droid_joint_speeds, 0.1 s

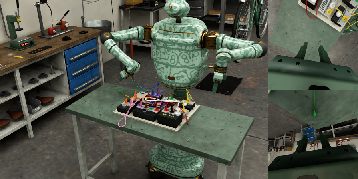R joints 98 42 -126 123 -141 134 143, 278 -326 985, -33 -66 -68, 93 -37 -9, 41. L joints 88 85 -80 118 130 -104 -8, 374 386 1089, 6 -15 -99, -96 -28 -1, 40. Torso joints 396. Base. Camera 1938 888 1877, -75 -51 -43, -54 84 -5

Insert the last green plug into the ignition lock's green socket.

[-0.39, -0.38, -0.25, -0.43, -0.29, 0.03, 0.31, 0.63, 0.00, 0.00, 0.00, 0.01, 0.00, 0.00, 0.00, 0.64, 0.000, 0.000, 0.000, 0.00]
